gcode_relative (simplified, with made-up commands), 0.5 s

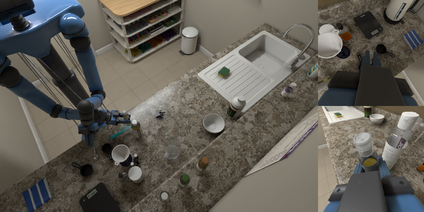R 500 214 118, 50 77 -38, 86 -47 18, 41. L 575 -62 255, 53 -43 -74, -63 -78 0, 11. Base. Camera 1103 79 1215, -43 28 -86, 61 79 -4

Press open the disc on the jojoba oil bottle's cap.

T1 G91 G1 X17.3 Y-121.2 Z9.6 A-2.6 B-9.9 C-10.0 S34.8
T2 G91 G1 X-6.8 Y-21.4 Z-2.7 A1.4 B1.6 C-0.7 S0.7
